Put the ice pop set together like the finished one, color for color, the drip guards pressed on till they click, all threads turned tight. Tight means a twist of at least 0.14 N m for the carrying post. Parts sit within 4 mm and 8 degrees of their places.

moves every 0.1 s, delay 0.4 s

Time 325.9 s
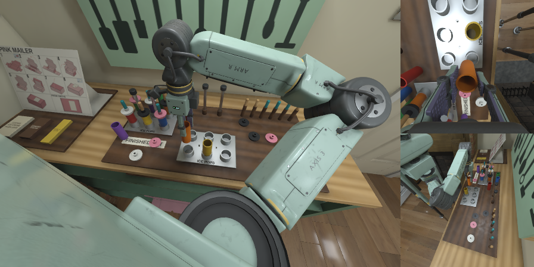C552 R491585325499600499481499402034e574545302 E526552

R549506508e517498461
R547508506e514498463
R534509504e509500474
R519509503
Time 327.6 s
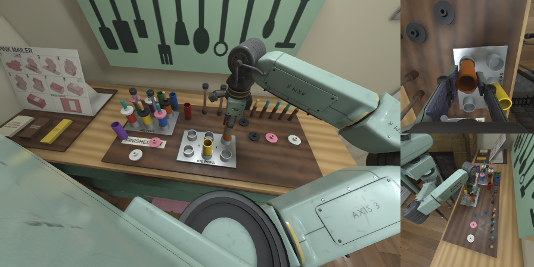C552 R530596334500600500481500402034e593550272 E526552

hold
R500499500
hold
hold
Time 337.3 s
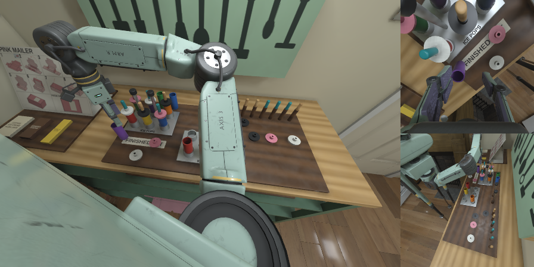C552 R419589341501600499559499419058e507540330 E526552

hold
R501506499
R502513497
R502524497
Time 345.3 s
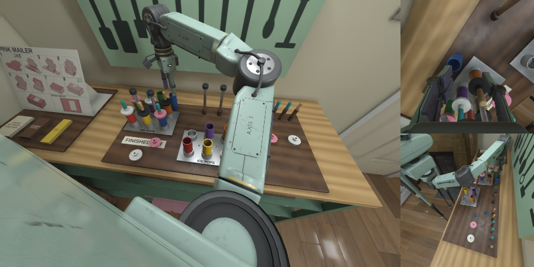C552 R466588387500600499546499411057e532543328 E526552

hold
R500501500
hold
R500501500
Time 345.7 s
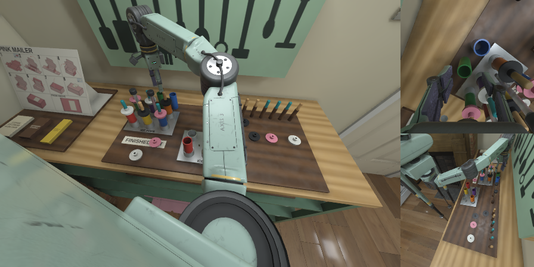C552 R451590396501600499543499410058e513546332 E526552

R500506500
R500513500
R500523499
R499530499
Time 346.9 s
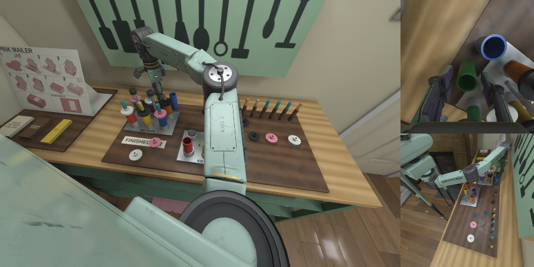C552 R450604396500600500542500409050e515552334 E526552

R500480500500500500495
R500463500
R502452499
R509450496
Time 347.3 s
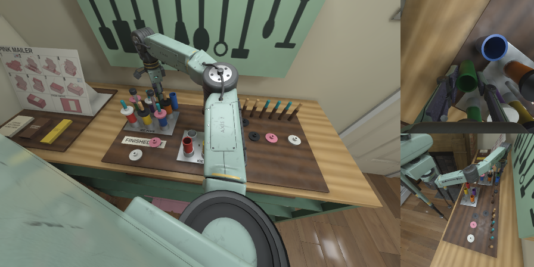C552 R450605396500600500542500409034e515552334 E526552

R518457492
R533471486
R545484481
R551498478
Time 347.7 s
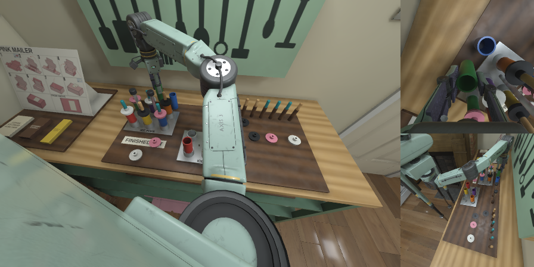C552 R450591396500600500542500409034e513546332 E526552

R553505475
R549509469
R544510463
R534510455
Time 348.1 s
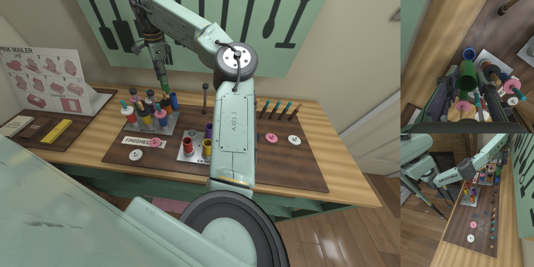C552 R462578391500600501542501409034e525539329 E526552

R525510449e544497470
R517509444e537496470
R511509442e532497471
R508512445
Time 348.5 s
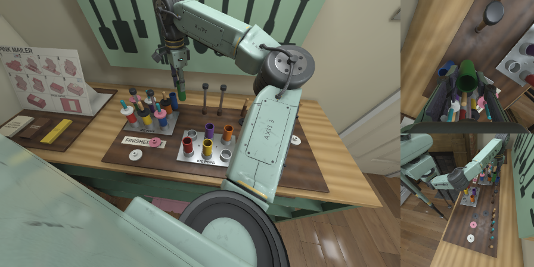C552 R483580378500600501542501409034e549538319 E526552

R507515449
R505517463
R502516479
R500510491
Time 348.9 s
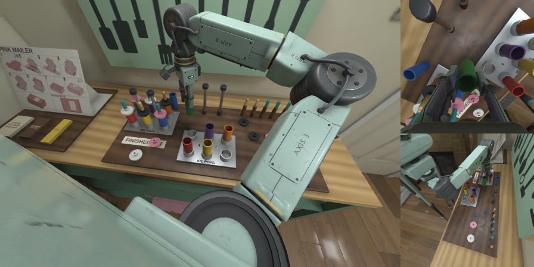C552 R491584356501600501542501409034e565537307 E526552

hold
hold
hold
R499505500
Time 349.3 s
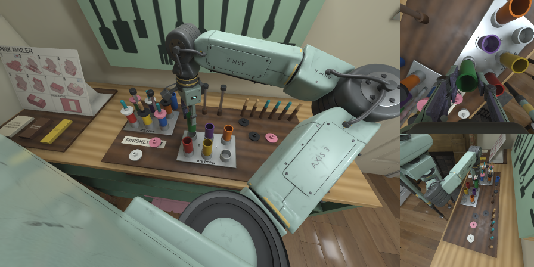C552 R493590340500600501542500409034e573538300 E526552

R499510499
R499517499
R499521499
R500518500
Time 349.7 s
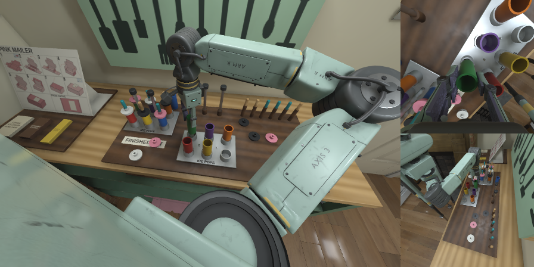C552 R493591339500600500542500409034e573539300 E526552

R500512500
R500506500
R500504500500500500513
R500501500
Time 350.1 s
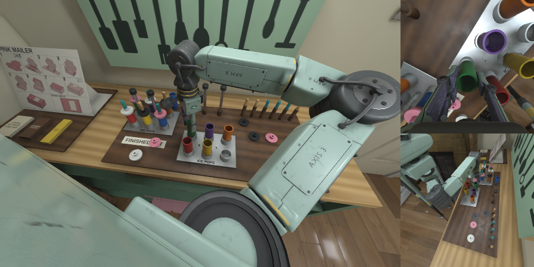C552 R492599339501600500542500409034e574541301 E526552

R500500500
hold
hold
hold
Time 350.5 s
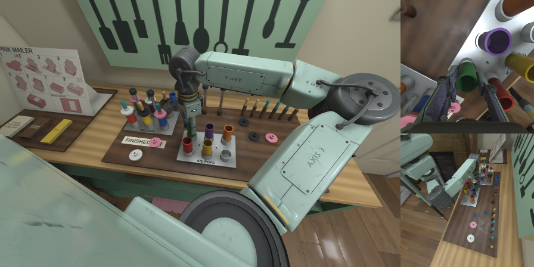C552 R492601339500600500542500409036e574543301 E526552

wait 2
R500491500
R500482500500500500511
R499471502
R497465506
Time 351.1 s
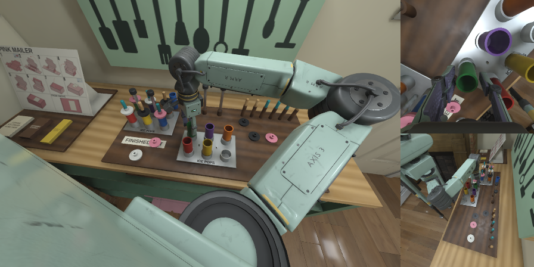C552 R492601339500600500542500409047e574543301 E526552

R491470518
R485482531
R479493544
R478502549500500500500
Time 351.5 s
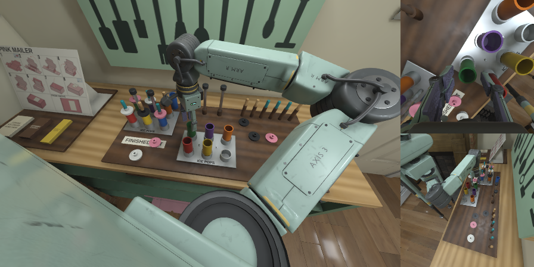C552 R492592340500600500542500409056e573540300 E526552

R476505551
R476506551
R475506552
R476506552
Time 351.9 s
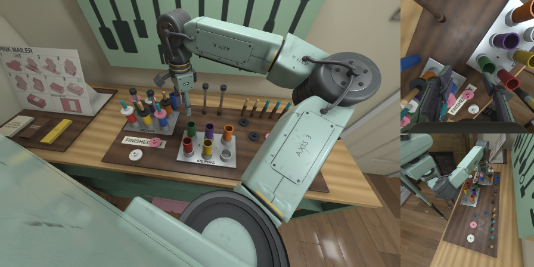C552 R486585354500600499542499409058e564536307 E526552

R476506551
R477506548
R482507537
R490506523
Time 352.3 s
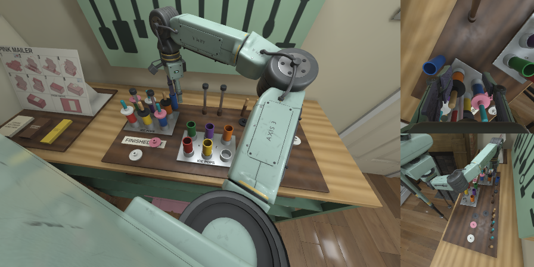C552 R475587375500600499542499409058e548539320 E526552

R496504512
hold
R499501501
hold
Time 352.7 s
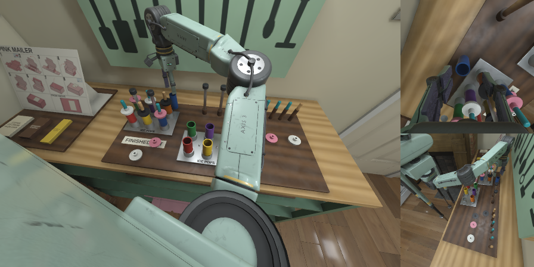C552 R467590392500600499542499409058e531544329 E526552

R500501500
R500506499
R500513497
R500523498
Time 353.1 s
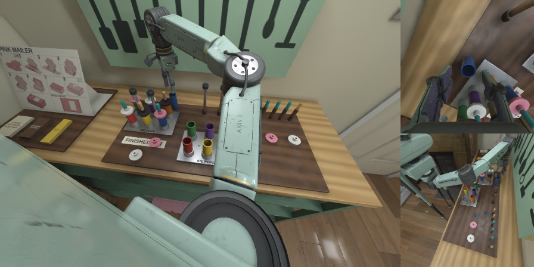C552 R467590394500600500542500409058e528545330 E526552

R500530499
R500528499
R500519500500500500473
R500509500
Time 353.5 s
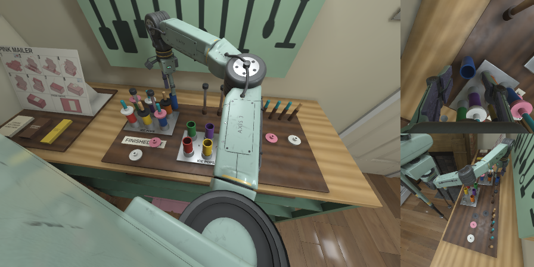C552 R467594394500600500542500409058e529546330 E526552

R500504500
hold
hold
hold
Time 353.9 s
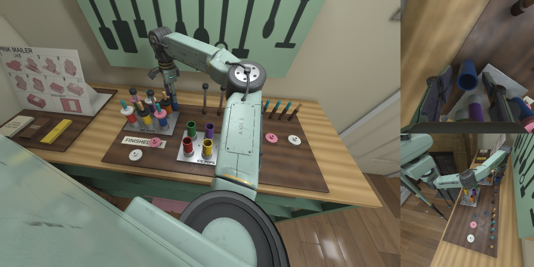C552 R467604393500600500542500409056e531550331 E526552

hold
R500500500500500500495
hold
hold
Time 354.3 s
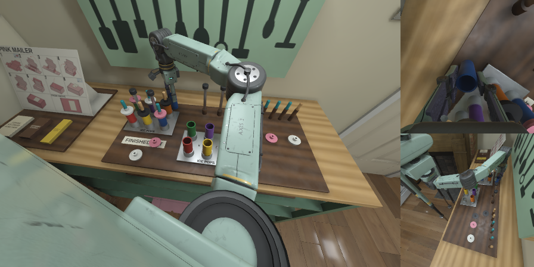C552 R467605393500600500542500409035e531551331 E526552

R500492500
R500482500
R502468498
R505458494
R512457484500502500500
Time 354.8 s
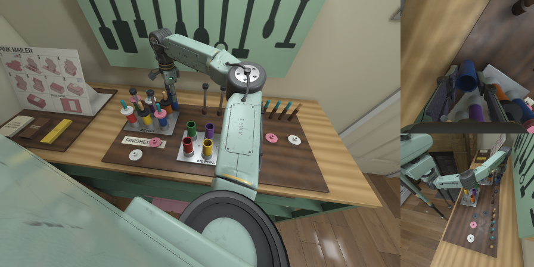C552 R467605393500600500542500409034e531551331 E526552

R520462474500503500500
R527474465499504500500
R532484459499504500500
R534491457499504500500
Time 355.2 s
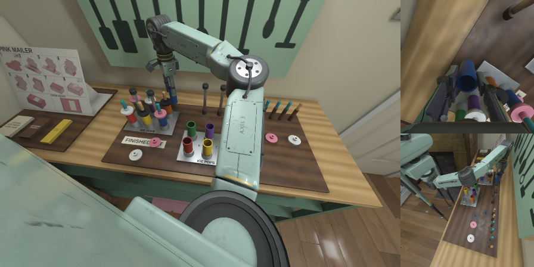C552 R468593392500600500542500409034e531545329 E526552

R534493456499505500500
R533494457498505500500
R533494456498504500500e539504473
R534494456499504500500e538509472
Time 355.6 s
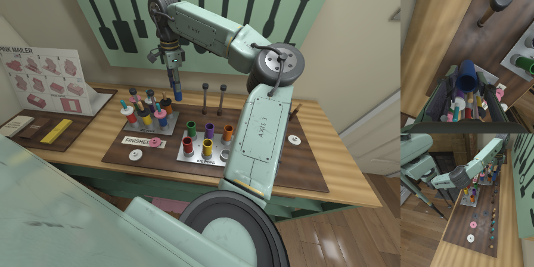C552 R477581379500600501538501407034e545537321 E526552

R534494457499504500500
R534494456499505500500
R533493457499505500500
R533494457498504500500
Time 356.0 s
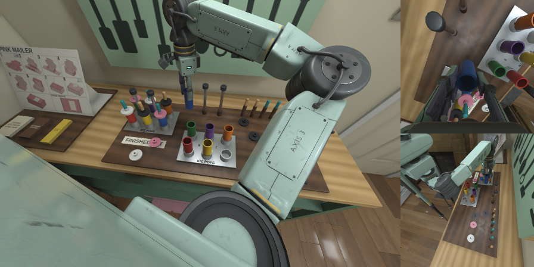C552 R492578361500600501532501405034e563536308 E526552

R534494456498504499500e527498452
R534495456499505499500e525499448
R532498458499505500500e523506451
R530508461499504500500
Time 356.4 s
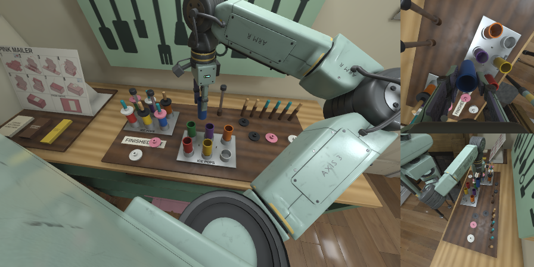C552 R505575343500600501525501403034e577537293 E526552

R526519467499503500500
R518533478499502500500e514522471
R509540488e509516479
R504536494e505511487
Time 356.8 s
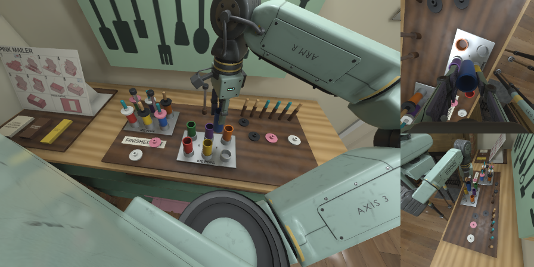C552 R519573325500600501519501402034e588538273 E526552

R501523498
R500511500
hold
R500500500
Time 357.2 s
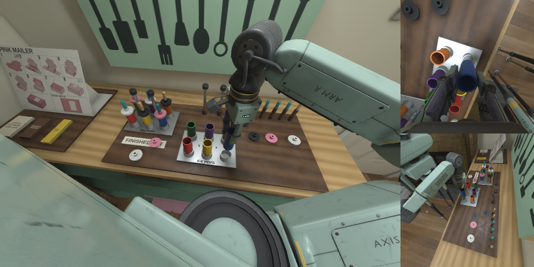C552 R527585315500600500516500401034e594546260 E526552

hold
R500501500
R499504500
R498509500
R499516500
R500521500
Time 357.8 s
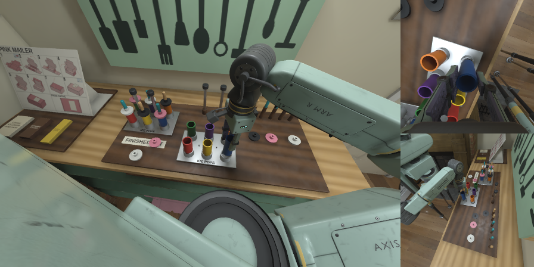C552 R527591314500600500516500401034e595549258 E526552

R500518500
R500512499
R500506500
R500503500500501500513
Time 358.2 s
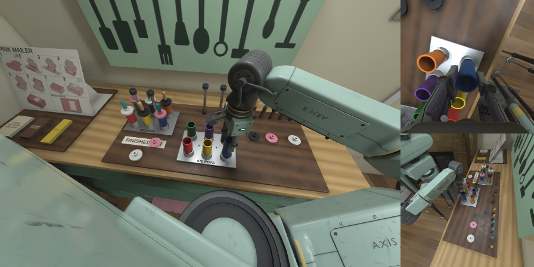C552 R527595314500600500516500401034e596550259 E526552

hold
R500499500500500500500
hold
hold
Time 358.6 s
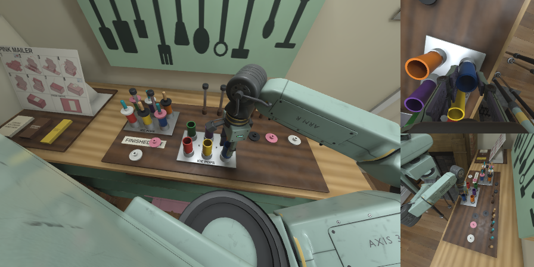C552 R527601314500600500516500401034e596553258 E526552

hold
R500493500
R500484500500500500489
R501473500
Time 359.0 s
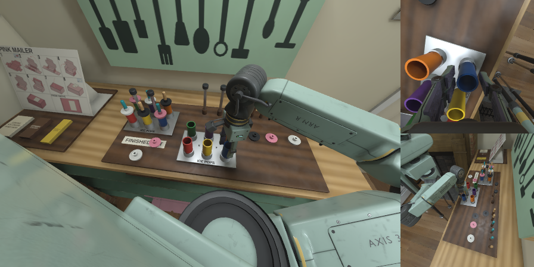C552 R527601314500600500516500401047e596553258 E526552

R503467502
R512473506
R522486510e499491486
R534500515e500493479
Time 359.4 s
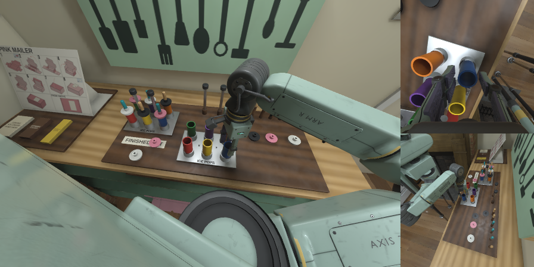C552 R527596314500600500516500401044e596551258 E526552

R543510518e503504481
R546516520e505513487
R547518521e502504486
R547518521e500500489
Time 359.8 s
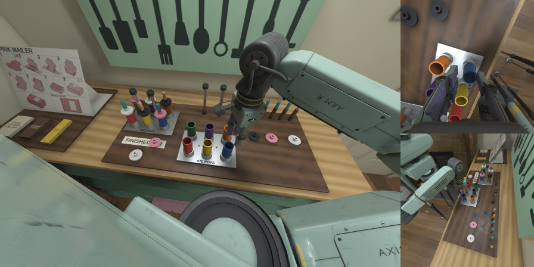C552 R533587317500600500516500401036e595547256 E526552

R547518521
R548519522
R546518521
R544518520
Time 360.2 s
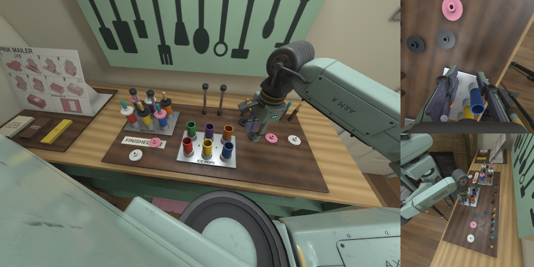C552 R552594326499600499516499401036e596549249 E526552

R541518519
R530515514
R519511509
R509505505
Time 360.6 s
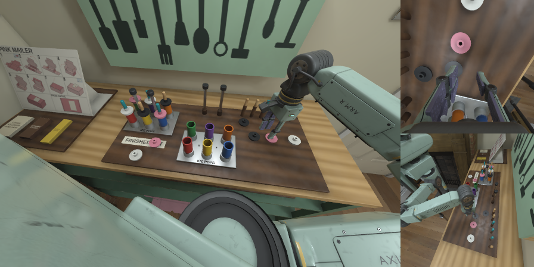C552 R572601334499600499516499401036e597553249 E526552

hold
hold
hold
R499509500
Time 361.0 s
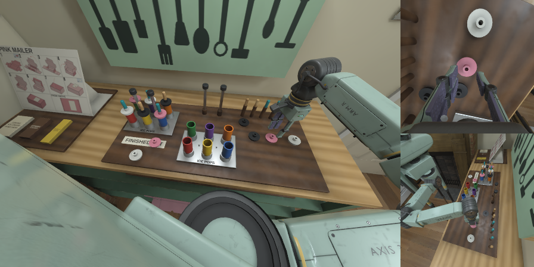C552 R583607339500600499516499401036e598558251 E526552

R498517500
R498522500
R498520500500500500464
R499513499
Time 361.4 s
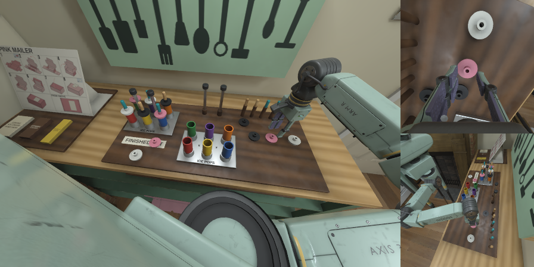C552 R583607340500600500516500401036e598558251 E526552

R500505500
hold
hold
hold
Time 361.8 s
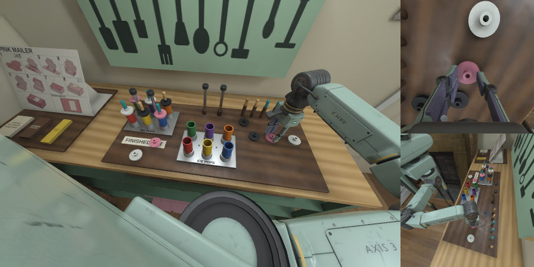C552 R583615339500600499516499401035e599562251 E526552

hold
hold
hold
R499491499
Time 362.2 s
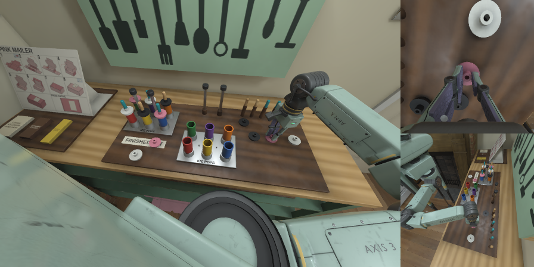C552 R583616339500600500516500401016e599562251 E526552

R496481498
R488469494
R477462489
R466465483500500503500
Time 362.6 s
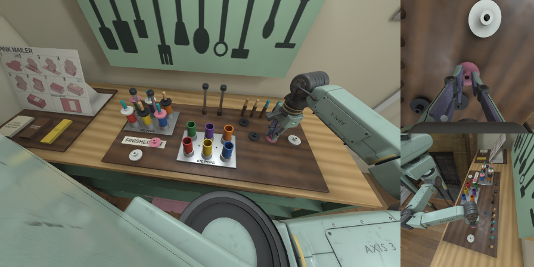C552 R583616339500600500516499401015e599562251 E526552

R459471479499500506500
R456478478498500508500
R453481477498500508500
R452483476498500508500
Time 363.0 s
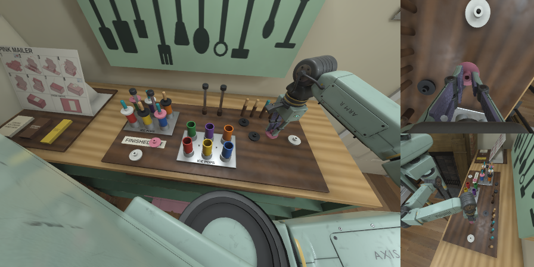C552 R576602336500600500516500401015e598556250 E526552

R452483476498500508500
R453483477498500508500
R455485478498500508500
R465490483498500509500
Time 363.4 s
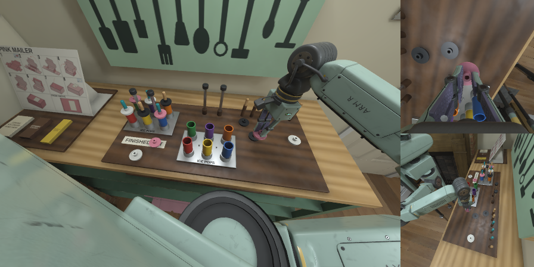C552 R557593327491600499516500401015e597552247 E526552

R478496489498500508500
R490499495499500506500
hold
hold
